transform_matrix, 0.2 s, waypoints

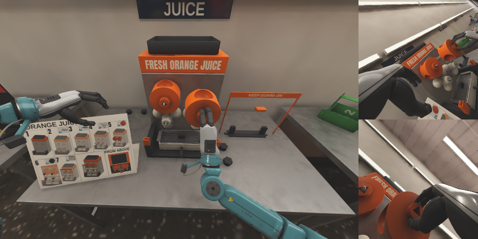R 520 -67 315, 100 2 2, -2 -1 100, 36, tips 15 22 124, 23 73 125, 5 73 124. L 487 303 343, 45 -35 -82, -65 49 -57, 56, tips 15 -11 124, 24 -82 125, 7 -82 125. Base. Head 3 39. Camera 165 4 595, 77 4 -63, 5 -100 0
right matrix: -0.024 -0.019 1.000 0.520 1.000 -0.005 0.024 -0.067 0.005 1.000 0.019 0.315; gripper: 0.036; thumb: 0.015 0.022 0.124; index: 0.023 0.073 0.125; middle: 0.005 0.073 0.124
left matrix: -0.605 -0.655 0.454 0.487 -0.796 0.495 -0.348 0.303 0.003 -0.571 -0.821 0.343; gripper: 0.056; thumb: 0.015 -0.011 0.124; index: 0.024 -0.082 0.125; middle: 0.007 -0.082 0.125
base: 0.000 0.000 0.000
head: 0.048 0.687

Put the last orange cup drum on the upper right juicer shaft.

right matrix: -0.024 -0.025 0.999 0.532 1.000 -0.006 0.023 -0.066 0.005 1.000 0.025 0.317; gripper: 0.021; thumb: 0.017 0.055 0.113; index: 0.022 0.056 0.121; middle: 0.005 0.058 0.119
left matrix: -0.605 -0.654 0.454 0.487 -0.796 0.495 -0.348 0.303 0.003 -0.572 -0.821 0.343; gripper: 0.057; thumb: 0.015 -0.010 0.124; index: 0.023 -0.083 0.125
head: 0.046 0.687
